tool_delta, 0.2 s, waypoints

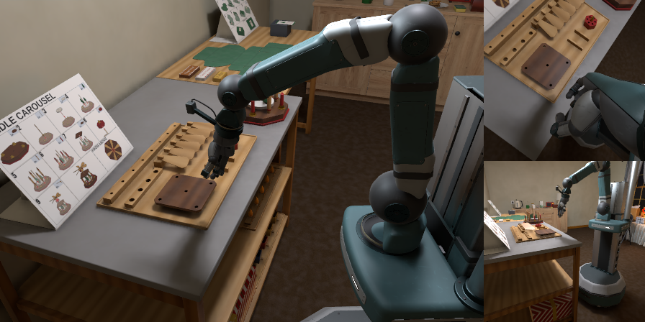R -84 567 756, -38 78 -50, 20 60 77, 23, tips 17 22 106, 16 75 108, 6 43 74. Base. Camera 1486, 0 56 83, 100 1 0

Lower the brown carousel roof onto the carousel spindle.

R507520499498514529496t500500500i501495500m500500499 B500500500
